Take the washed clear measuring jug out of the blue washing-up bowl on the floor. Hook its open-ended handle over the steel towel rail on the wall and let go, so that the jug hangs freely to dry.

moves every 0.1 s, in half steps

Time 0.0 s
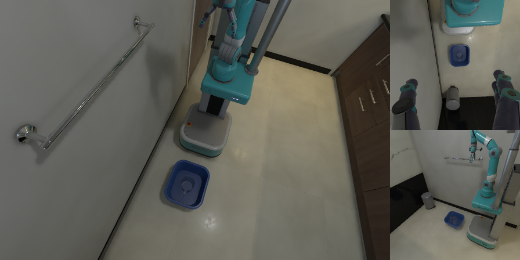C558 R532587411500600500595500469106t500437622i510562623m490562623e563565457

hold
R500502500
R500508500e500508500
R500514500e500516500
R500520500e500522500
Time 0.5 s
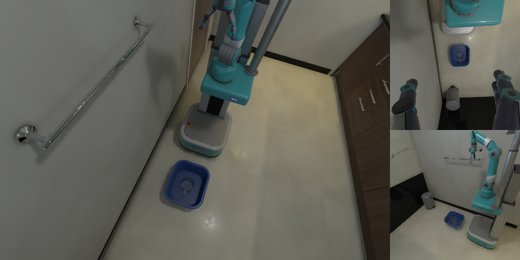C558 R532589410500600500595500469106t500437622i510562623m490562623e563567457

R500528500e500528500
R500536500e500536500
R500542500e500540500
R500546500e501542503
R500552500e503542506
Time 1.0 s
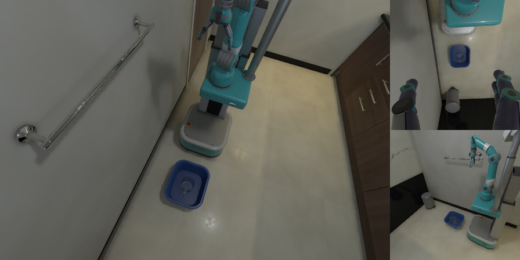C558 R532600411500600500595500469106t500437622i510562623m490562623e563576458

R500548500e503542504
R500542500e500542500
R498540499e498542499
R498540499e500540500
R500540500e502540501
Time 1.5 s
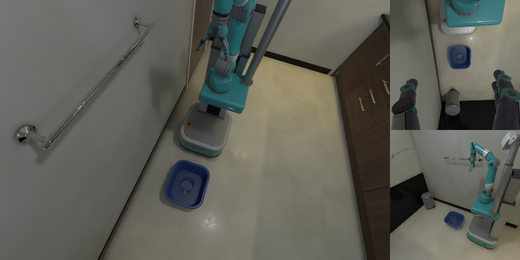C558 R532612410500600500595500469106t500437622i510562623m490562623e564588458

R500540500e500540500
R500540500e500540500
R500540500e500540500
R500542500e500540500
R500540500e500540500
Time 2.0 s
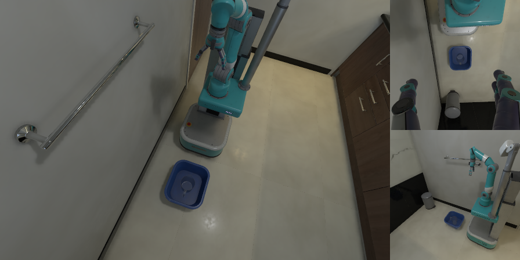C558 R532624410500600500595500469106t500437622i510562623m490562623e564599458

R500538500e500540500
R500538500e500540500
R500538500e500540500
R500538500e500540500
R500538500e500540500
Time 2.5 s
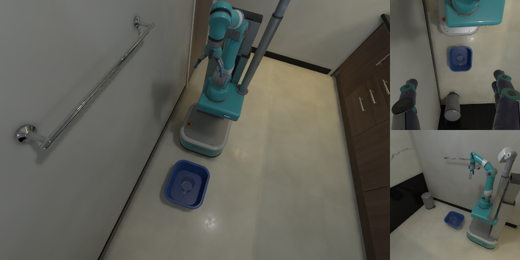C558 R532634411500600500595500469106t500437622i510562623m490562623e564610458

R500542500e500540500
R500542500e500542500
R500542500e500542500
R500540500e500542500
R500540500e500542500
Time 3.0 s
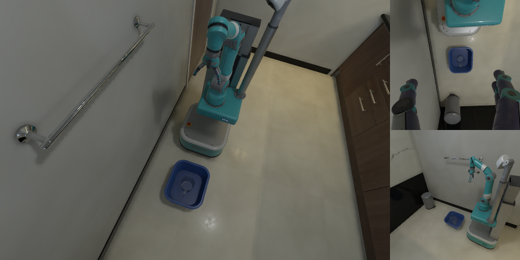C558 R532645411500600500595500469106t500437622i510562623m490562623e564621458

R498542499e500542500
R498544499e500542500
R500542500e500542500
R502542501e500542500
R500542500e500542500
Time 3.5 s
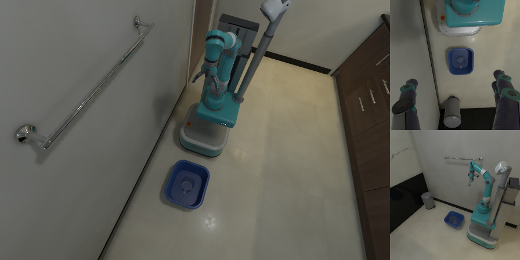C558 R532658411500600500595500469106t500437622i510562623m490562623e564633458

R500540500e498542499
R500540500e500542500
R500540500e500542500
R500540500e500540500
R500540500e500540500
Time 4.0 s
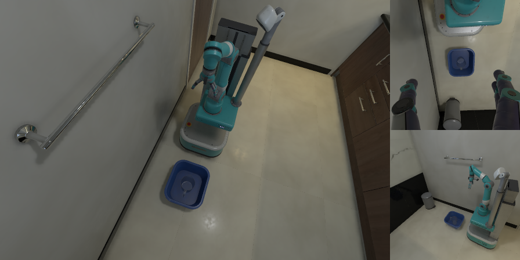C558 R532669411500600500595500469106t500437622i510562623m490562623e564644458

R500538500e498540499
R500532500e496540495
R500524500e497534494
R500516500e497522496
R500510500
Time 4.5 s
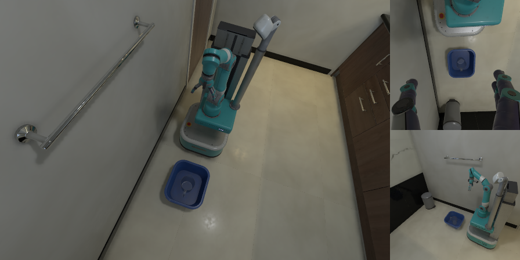C558 R532675411500600500595500469106t500437622i510562623m490562623e563654457

hold
hold
hold
R498520492505496503500t500503500i500497500m500497500
R496542482508494506500t500512500i500489500m500489500
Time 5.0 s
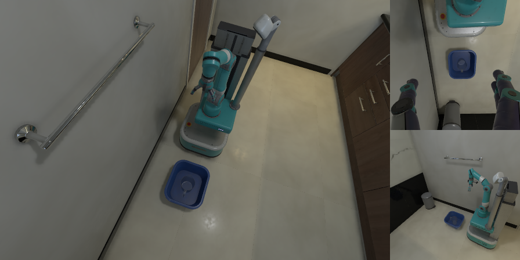C558 R532677410499600501595501470106t500437622i510562623m490562623e563654457

R496560473509492509500i500488500m500489500
R500570466506490510500t500510499i500490499m500490499
R503580456504490509500t500507499i500490499m500490499
R505584453502490510500t500506500i500489500m500489500
R507588452499490511500t500505500i500488500m500488500
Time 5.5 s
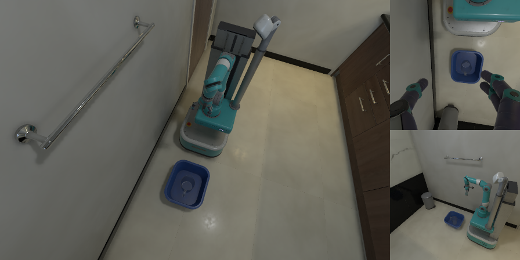C558 R532700399489599507597512480075t500453622i510542623m490542623e562654455

R509590453495492509500t500506500i500488500m500488500
R508592455494492511500t500507500i500488500m500488500
R507592456494492511500t500508500i500488500m500488500
R506594458494492511500t500509500i500488500m500488500
R505596462494492511500t500509500i500495500m500495500
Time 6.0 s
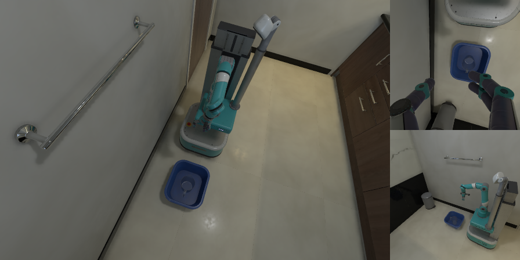C558 R534723387480598503597521486049t500463622i510526623m490526623e561654448

R503596465496492512500t500509500i500495500m500495500
R502596467496490512500t500512500m500496500
R502598467495488513500t500503499
R499598468495488513500t500512497i500489497m500489497
R499598468494488511500t500503500i500499500m500499500
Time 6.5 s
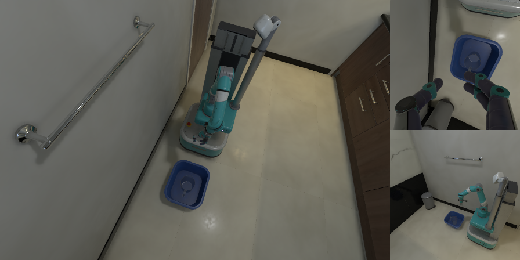C558 R534752377467595498594532494025t500478621i510517622m490517622e559658432

R502596467494488511500t500510498i500493498m500494498
R504596466494486508500t500500501i500504501m500504501
R504598466494486506500t500499501
R504598466495486504500
R507596465495486502500
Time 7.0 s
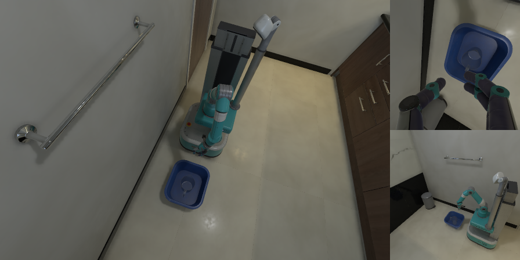C558 R535776369463592491593538503026t500479622i510520623m490519623e559669411

R507596465495488502500
R506598467496488500500
R504598466494488499500
R502596467494488499500
R500596466494488499500
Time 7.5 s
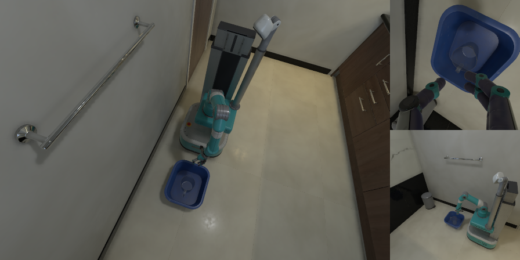C558 R537803360464592484592538512027t500479622i510520623m490520623e559690393

R497598467493486501500
R495596468491486500500
R496592469491486500500
R496586473490486502500
R497578476489486499500
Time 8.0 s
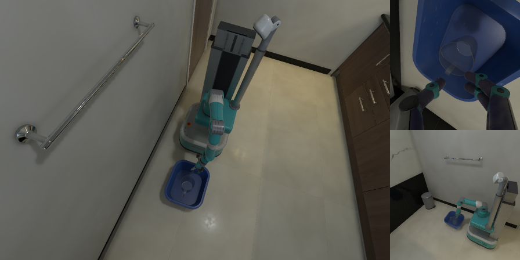C558 R537831352468591473590538521027t500479622i510520623m490520623e557714384

R499566481490488497500
R501554485490490497500
R502544488492490498500
R502534492494492499500
R502520496
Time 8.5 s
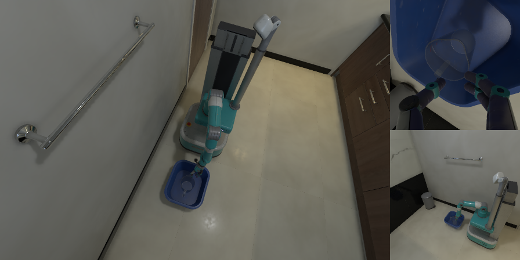C558 R537843349472590466589538526027t500479622i510520623m490520623e555728383

hold
hold
hold
hold
R500524496
R502550492
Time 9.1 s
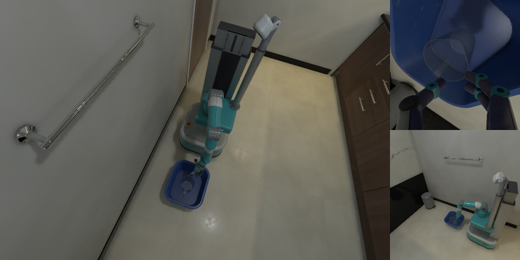C558 R538846349472589465589538526027t500479622i510520623m490520623e555731383

R503564490
R506566489
R506560489
R505550491
R503538495
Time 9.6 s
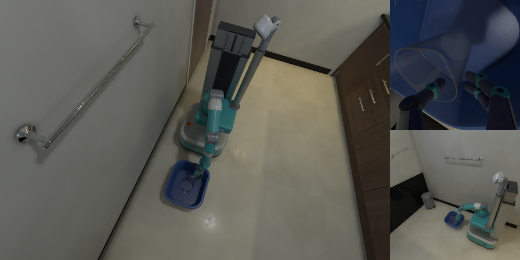C558 R539863346472589465589538526027t500479622i510520623m490520623e556749385

R502528496
R502514496
hold
R500500500
hold
Rt500504500i500496500m500496500
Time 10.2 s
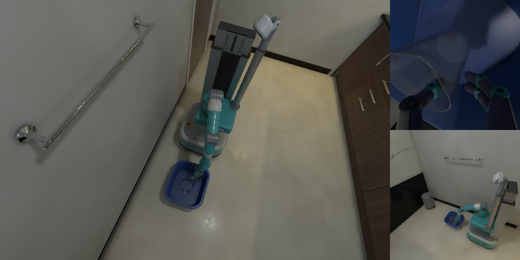C558 R539866345472589465589538526027t500479622i510520623m490520623e557753387

Rt500505500
Ri500496500m500496500
Rt500505500i500496500m500496500
Rt500505500i500496500m500496500
Rt500505500i500496500m500496500
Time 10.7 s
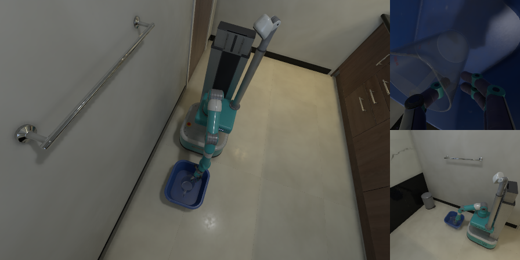C558 R539866345472589465589538526013t500487622i510514623m490514623e557753387

Rt500505500i500495500m500495500
Rt500505500i500495500
Rt500505500i500495500m500495500
Rt500505500i500495500m500495500
Rt500505500i500495500m500495500
Rt500499500i500500499m500497500
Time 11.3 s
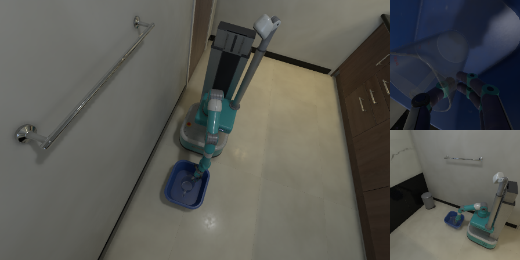C558 R539866345472589465589538526001t500493623i510508624m490508624e557753387

Rt500506497i500495498m500496498
Rt500513493i500491496m500491496
Rt500518490i500487494m500488494
Rt500516491
R498496499t500516491m500488494
R498490499
R500480500
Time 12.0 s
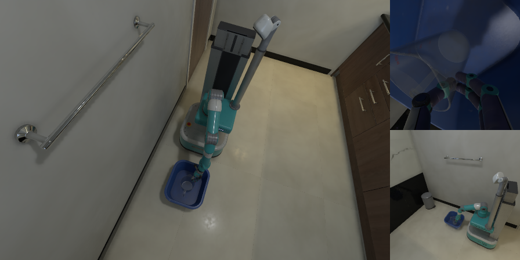C558 R539865345472589465589538526000t500494622i510507623m490506623e556752386

R501468498
R500458500
R500450500
R500446500
R500452500
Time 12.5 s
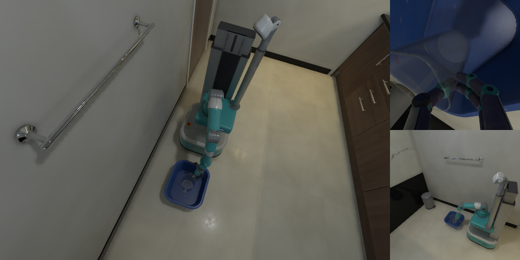C558 R539852345472589465589538526000t500494622i510507623m490506623e556740383

R500462500
R500478500
hold
hold
hold
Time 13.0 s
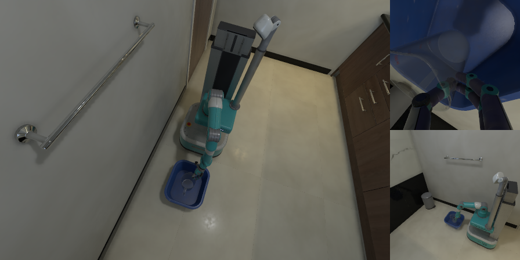C558 R539849345472589465589538526000t500494622i510507623m490506623e556735383

R500496500
R500490500e500490500
R500482500e500482500
R500476500e500476500
R500470500e500470500
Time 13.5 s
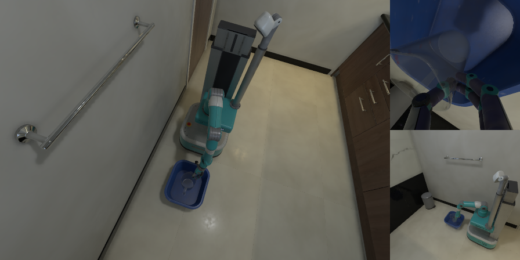C558 R539844345472589465589538526000t500494622i510507623m490506623e556731383

R500462500e500462500
R500456500e500456500
R500452500e500452500
R499452502e500452500
R499454502e500454500
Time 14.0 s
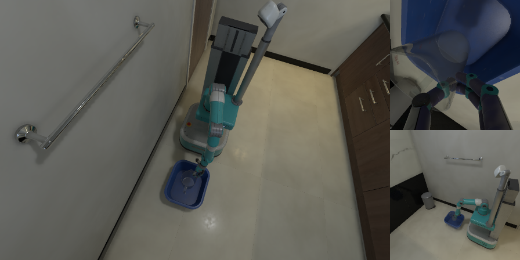C558 R539832345472589465589538526000t500494622i510507623m490506623e556719383

R500456500e500456500
R500458500e500458500
R500460500e500460500
R500462500e500462500
R500462500e502464501
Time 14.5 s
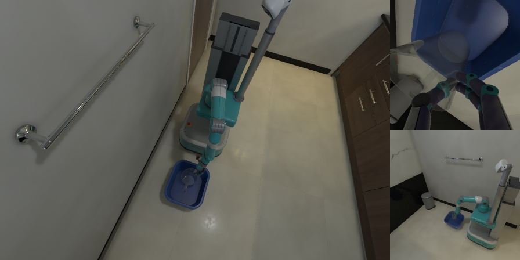C558 R539821345472589465589538526000t500494622i510507623m490506623e556708383

R500460500e502460501
R500456500e500456500
R500462500e500462500
R500464500e500464500
R500466500e502466501
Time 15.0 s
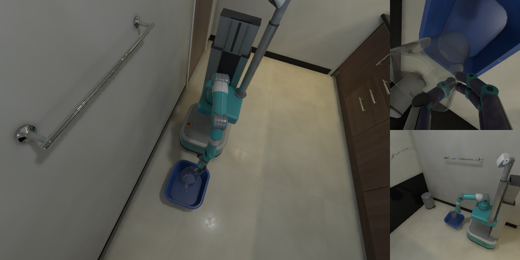C558 R539810345472589465589538526000t500494622i510507623m490506623e556697383

R500460500e502460501
R500454500e500454500
R502456501e500456500
R500460500e502460501
R500458500e500458500
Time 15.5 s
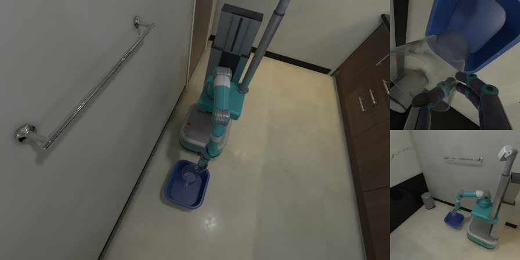C558 R539799345472589465589538526000t500494622i510507623m490506623e556686383

R500460500e500462500
R500460500e500460500
R500460500e500460500
R500460500e500460500
R500460500e500462500
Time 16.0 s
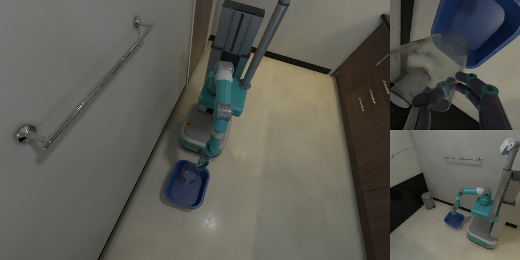C558 R539788345472589465589538526000t500494622i510507623m490506623e556675383

R500460500e500460500
R500464500e500464500
R500466500e500466500
R500464500e500466500
R500460500e500460500
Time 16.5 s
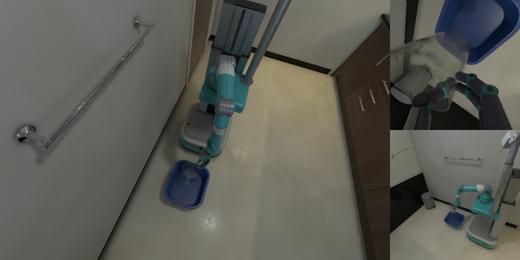C558 R539778345472589465589538526000t500494622i510507623m490506623e556665383

R500464500e500464500
R500468500e500468500
R500470500e500472500
R500466500e502464501
R500460500e500460500
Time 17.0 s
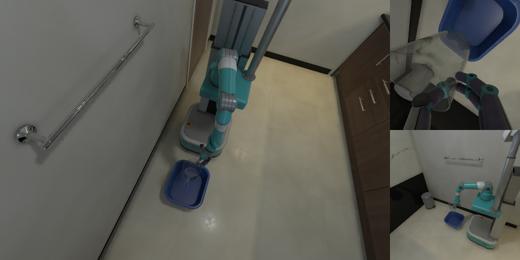C558 R539769345472589465589538526000t500494622i510507623m490506623e556656383

R502464501e500464500
R500464500e500464500
R500464500e500464500
R499466502e500466500
R500470500e502468501
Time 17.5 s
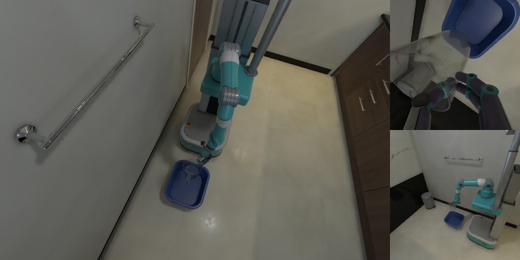C558 R539759345472589465589538526000t500494622i510507623m490506623e556646383

R500474500e502476501
R500482500
R500490500e500490500
hold
hold
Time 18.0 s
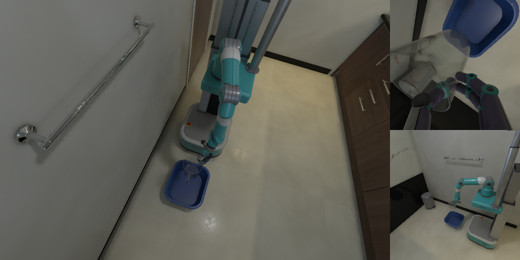C558 R539756345472589465589538526000t500494622i510507623m490506623e556642383

hold
R496476503498506504500
R490454506497512505500
R485438510496516507500
R483426511495520509500
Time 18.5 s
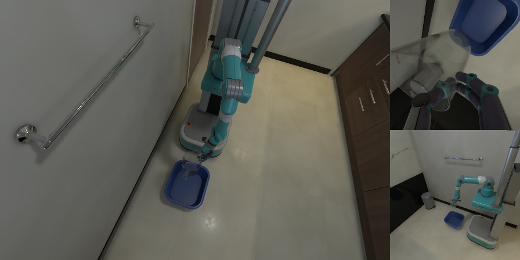C558 R536746347466587466589542517000t500494622i510507623m490506623e557634382

R480412512496524512500
R478404516496526512500
R478402516495528513500
R476402515495528513500
R476402515495528513500
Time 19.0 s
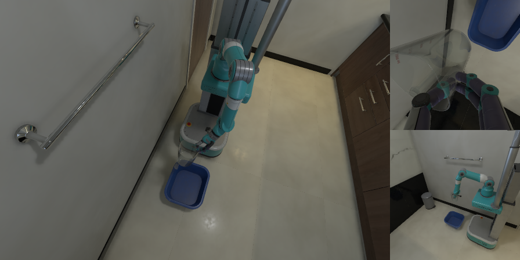C558 R531722350451582471587550495000t500494622i510507623m490506623e559613386

R476402515496528512500
R478400516496528512500
R478400516495528513500
R477402513497528514500
R477402513498528512500
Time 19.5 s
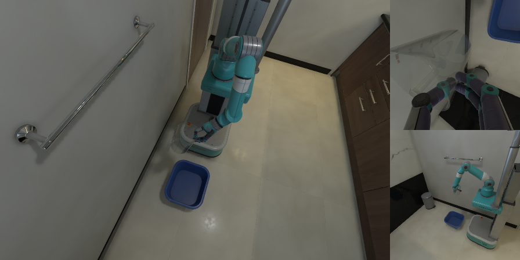C558 R523693355435575483575558469000t500494622i510507623m490506623e561594395

R477400513495528513500
R476400515495528513500
R476402512495526513500
R476402512495528513500
R477400513495528513500
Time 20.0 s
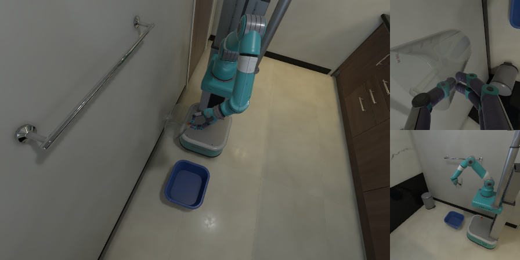C558 R517666359426567498558563449000t500494622i510507623m490506623e561582406

R477400513496528512500
R476402512496528512500
R475402514497528514500
R475402514497528514500
R476402512495526513500
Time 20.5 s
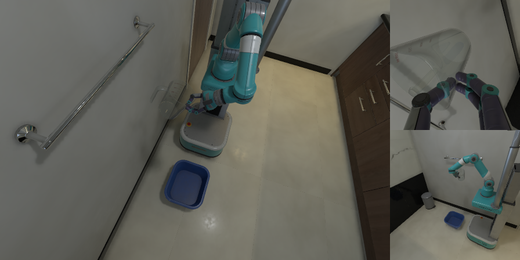C558 R510639363421559515537566434000t500494622i510508623m490506623e560576413

R476402512495526513500
R476402512495528513500
R477404513497528514500
R477408513498526512500
R478416511496524512500
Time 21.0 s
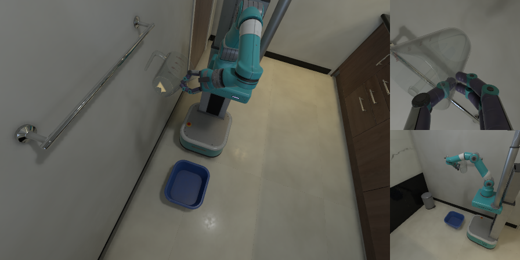C558 R504612367421552532513565425000t500494622i510508623m490506623e557575414

R479424509496520512500
R483434507499518511500
R485446508500516509500
R488458505499512506500
R493466505499508506500
